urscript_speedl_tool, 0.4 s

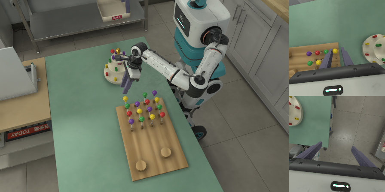R -130 916 1494, 0 100 0, -29 0 96, 128. L -109 981 816, -33 94 -10, -29 0 96, 36. Base. Camera 1148, 0 79 62, 100 0 0

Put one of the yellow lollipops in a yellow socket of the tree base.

speedl(in_tool([0.000, 0.000, 0.000, 0.00, 0.00, 0.00]), a=5) # right
rq_move(0) # right
speedl(in_tool([-0.021, -0.026, 0.063, 0.00, 0.01, -0.04]), a=5) # left
rq_move(184) # left
set_base([0.000, 0.000, 0.000])
